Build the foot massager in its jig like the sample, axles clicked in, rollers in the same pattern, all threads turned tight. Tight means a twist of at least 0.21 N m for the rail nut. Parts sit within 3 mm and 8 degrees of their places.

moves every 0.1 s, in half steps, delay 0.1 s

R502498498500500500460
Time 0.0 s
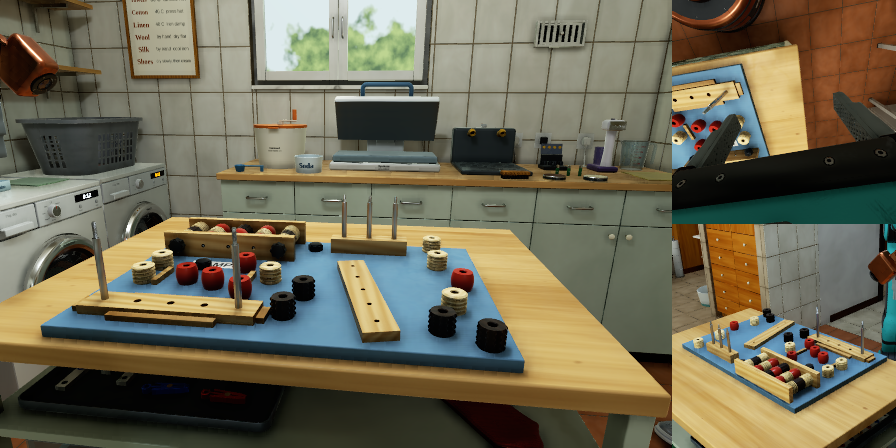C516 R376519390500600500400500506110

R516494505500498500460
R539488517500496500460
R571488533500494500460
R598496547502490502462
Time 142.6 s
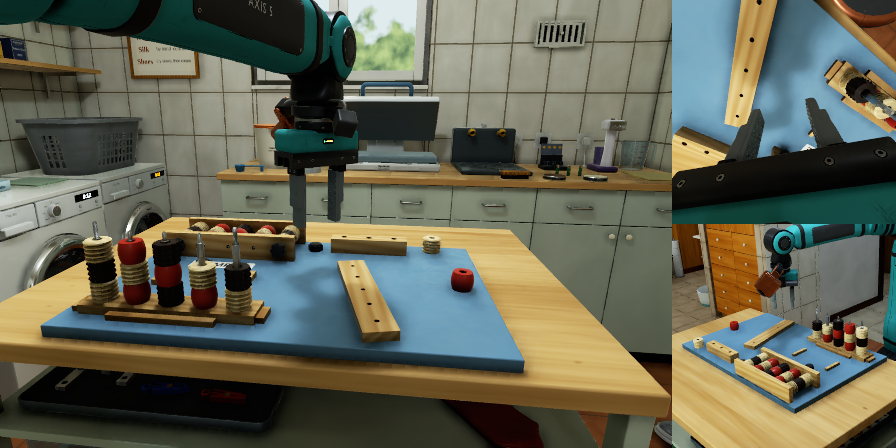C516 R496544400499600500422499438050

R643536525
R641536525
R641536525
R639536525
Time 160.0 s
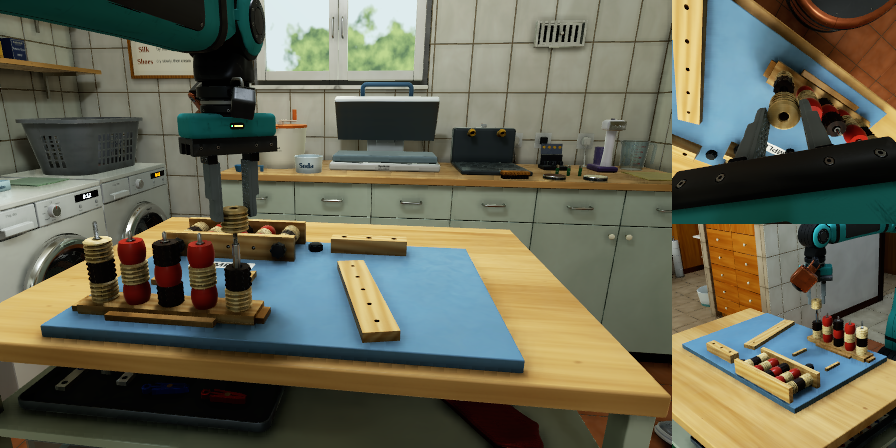C516 R467538386500600500422500438036

R500548498
R500552498
R500550498
R498534498
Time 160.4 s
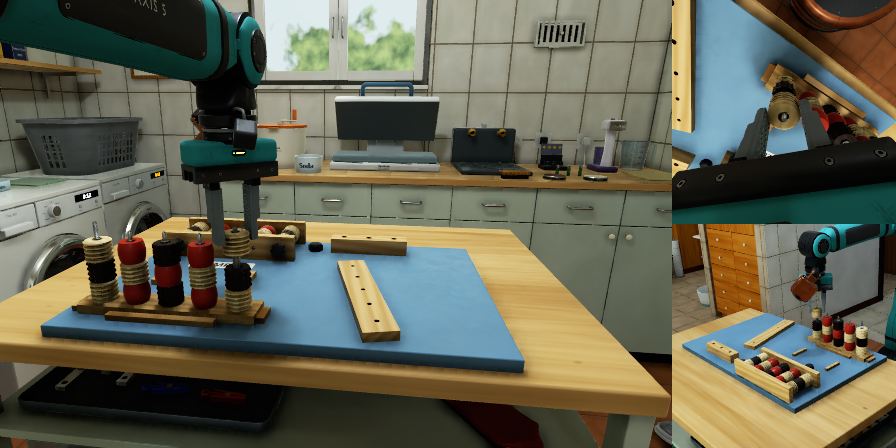C516 R467547386500600500422500438036

hold
hold
R500500498
hold
hold
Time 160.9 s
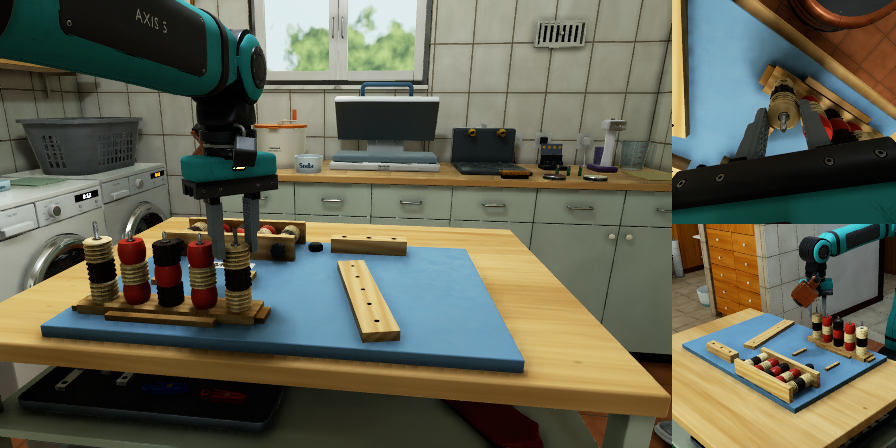C516 R467550386500600500422500438036

hold
R500498498502500500530
hold
hold
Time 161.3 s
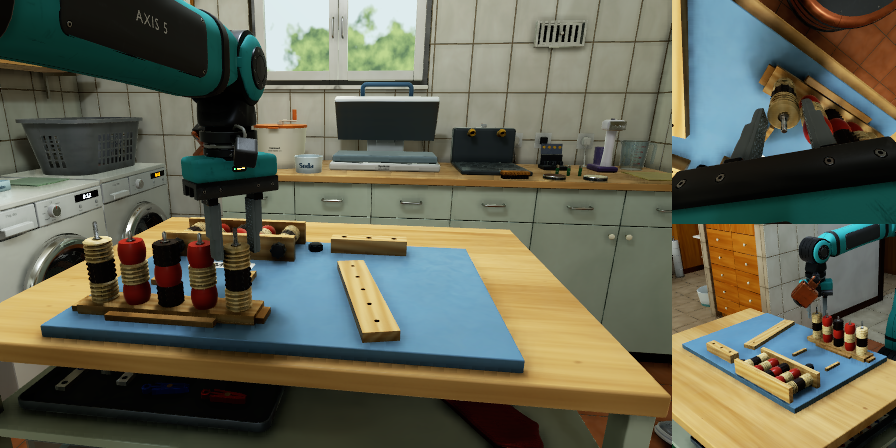C516 R467550386500600500422500438053

R500496498500500500500
R500492498
R500468498
R504440500500502500500
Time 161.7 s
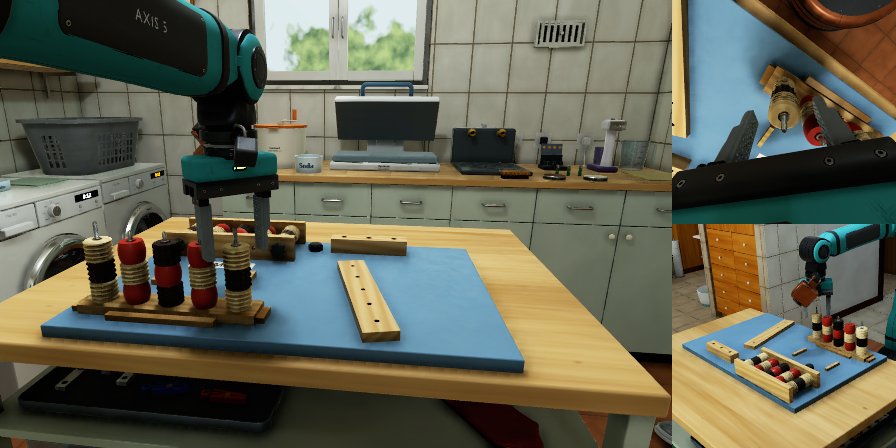C516 R467550386500600500422500438066

R524416507500512500500
R551416516500522500500
R583458527500532500500
R607508536500538500500
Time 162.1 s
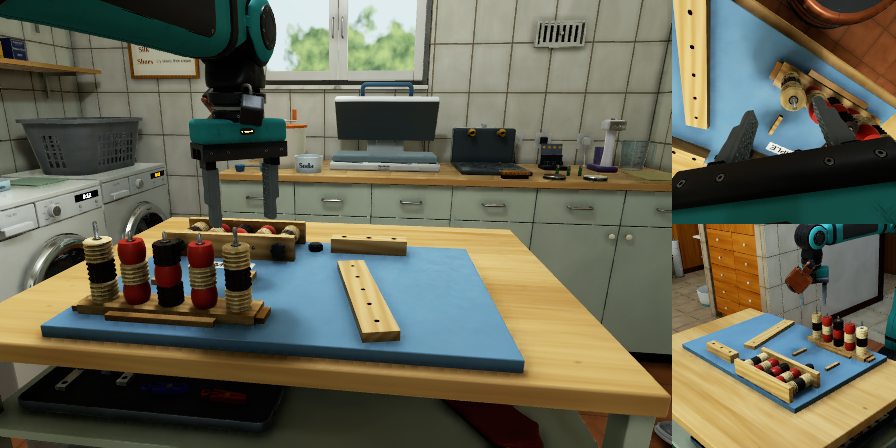C516 R471538388500600500418500443066

R619548538500542500500
R621568540500544500500
R621574538500544498500
R619578538500542498500
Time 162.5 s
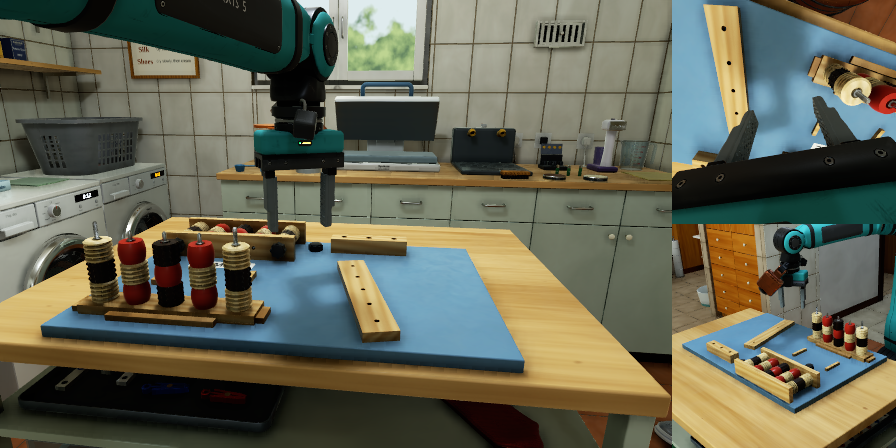C516 R492546395499600500406499467066

R611580534500538498500
R597578529500532498500
R565568520500522498500
R536554511
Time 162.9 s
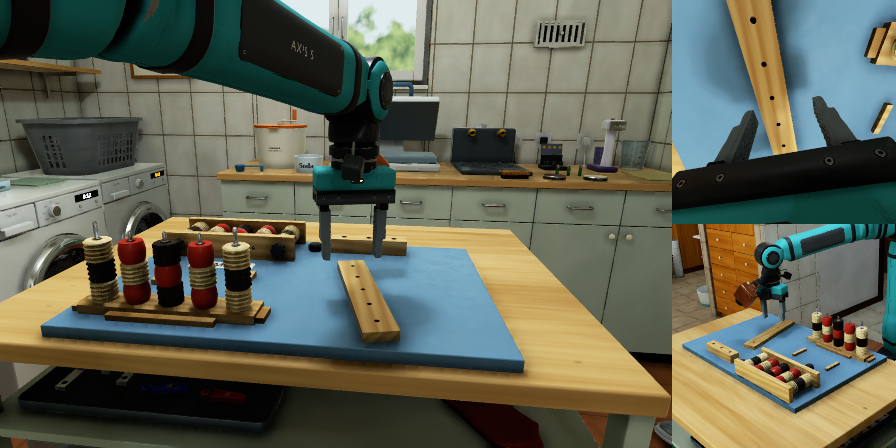C516 R509559401499600500401499486066

R512532502
hold
R500504498
hold
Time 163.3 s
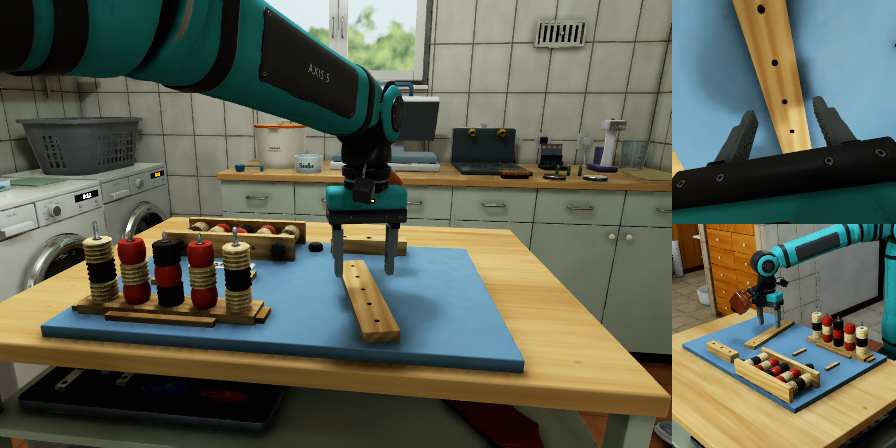C516 R511563401500600500401500488066

hold
hold
R498516498
R498534498
R498548498
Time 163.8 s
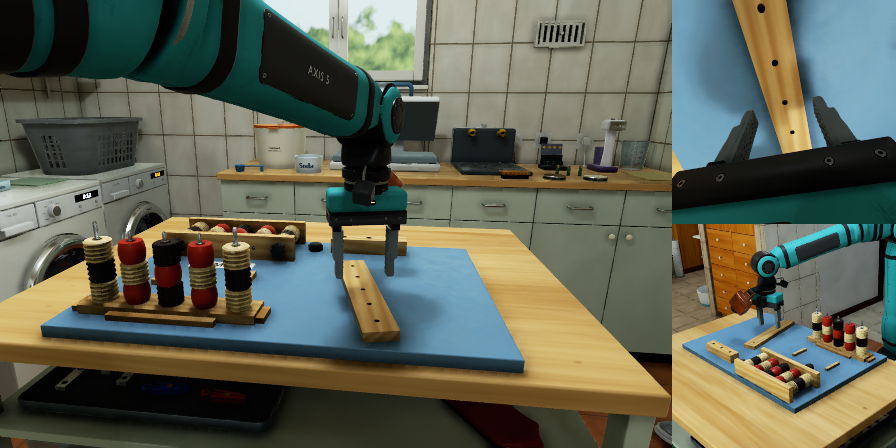C516 R511566401500600500401500488066

R498546498
R498532498
hold
hold
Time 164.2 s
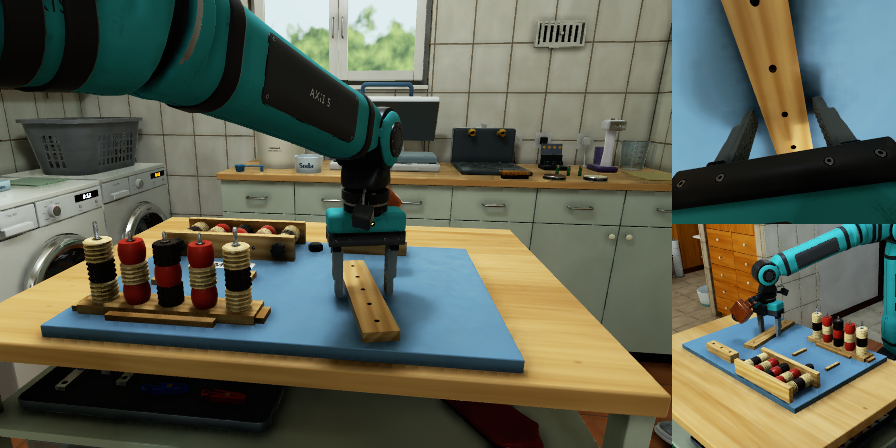C516 R511572401500600500401500488066

hold
hold
R498496498500500500460
R498496498500500500460
R498498498500500500460
